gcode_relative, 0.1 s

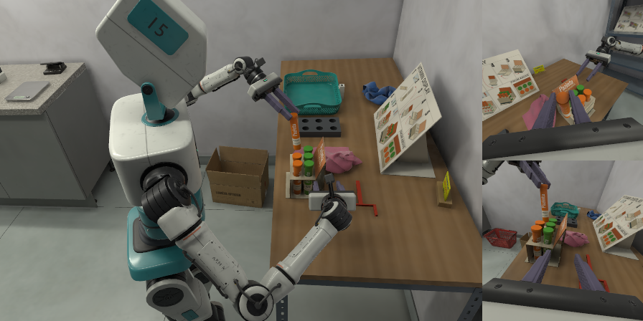R 537 -79 123, 30 85 -42, 95 -33 2, 60. L 509 177 253, 47 -73 -49, -84 -55 1, 32. Base. Camera 120 -895 966, 14 77 -63, 97 -23 -8

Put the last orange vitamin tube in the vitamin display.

T2 G91 G1 X-3.7 Y-8.5 Z-2.4 A-0.4 B-0.3 C-1.9 S0.0
